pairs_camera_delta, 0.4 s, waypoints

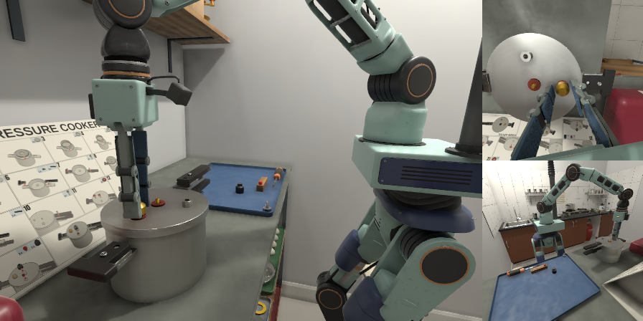R -168 63 408, -2 97 23, 5 23 -97, 33. Base. Camera 1124, 2 -97 -23

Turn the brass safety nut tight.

position x=+0 y=+0 z=-1 rotation rx=+0.0 ry=+0.2 rz=+0.1 grip=-33 | base forward=-1 left=+0 turn_left=+0.0
